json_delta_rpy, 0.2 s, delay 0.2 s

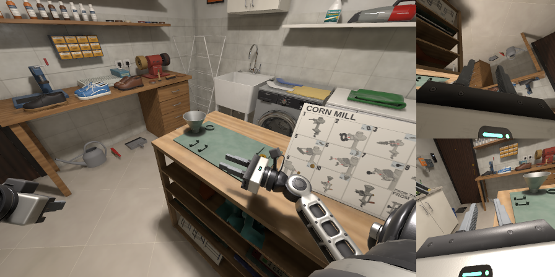R 423 -290 996, 87 49 1, 49 -87 3, 36. L 511 177 1007, 60 -10 -79, 51 81 28, 46. Base. Head -30 34. Camera 117 -44 1350, 72 -41 -56, -50 -87 0

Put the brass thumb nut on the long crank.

{"base": {"forward": 12.3, "left": 0.1, "turn_left": -0.5}}
